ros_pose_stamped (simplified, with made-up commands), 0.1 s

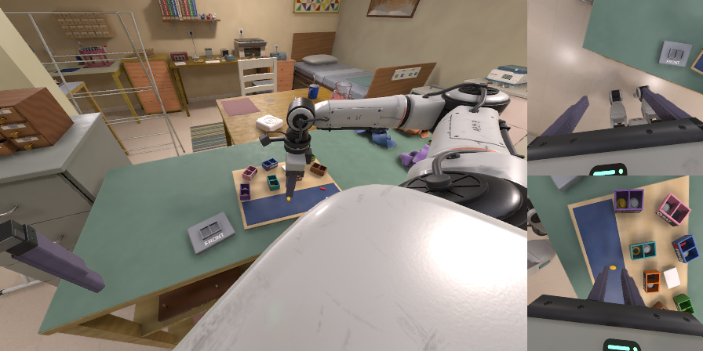R 324 -416 61, 1 -1 -100, 60 -80 1, 29. L 350 106 225, 0 0 -100, 0 -100 0, 128. Base. Head -48 43. Camera 125 -62 496, 48 -54 -68, -75 -66 0
right_pose: {position: {x: 0.3242, y: -0.4161, z: 0.0615}, orientation: {x: 0.950, y: 0.314, z: 0.002, w: 0.006}}
right_gripper: {position: 0.0288}
left_pose: {position: {x: 0.3497, y: 0.1063, z: 0.2248}, orientation: {x: 1.000, y: 0.000, z: -0.001, w: 0.000}}
left_gripper: {position: 0.1280}
base: {forward: 0.0000, left: 0.0000, turn_left: 0.000}
head: {pan: -0.844, tilt: 0.754}

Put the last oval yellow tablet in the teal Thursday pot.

right_pose: {position: {x: 0.3188, y: -0.4130, z: 0.0615}, orientation: {x: 0.951, y: 0.309, z: 0.000, w: 0.002}}
left_pose: {position: {x: 0.3501, y: 0.1061, z: 0.2247}, orientation: {x: 1.000, y: 0.000, z: 0.000, w: 0.000}}
head: {pan: -0.843, tilt: 0.754}
